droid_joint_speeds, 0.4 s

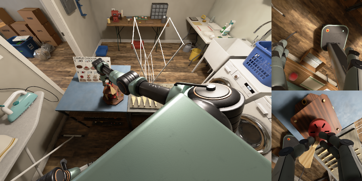R joints 58 -8 25 -9 -83 77, 670 -169 1040, 2 -8 -100, 36 -93 8, 10, tips 0 -14 145, 12 12 146, -12 14 147. L joints -36 5 138 2 -102 92, 226 256 1011, 0 4 -100, -3 -100 -4, 126, tips 0 75 145, 12 -74 147, -12 -74 147. Torso joints 934. Base. Camera 110 -43 1684, 45 -35 -82, -61 -79 0

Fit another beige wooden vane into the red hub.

[-0.14, 0.02, 0.57, 0.04, -0.45, -0.23, 0.91, 0.000, 0.000, 0.000, 0.000, 0.000, 0.000, 0.000, 0.000, 0.000, 0.00, 0.00, 0.00, 0.00, 0.00, 0.00, 0.00, 0.000, 0.000, 0.000, 0.000, 0.000, 0.000, 0.000, 0.000, 0.000, 0.000, 0.000, 0.000, 0.000]
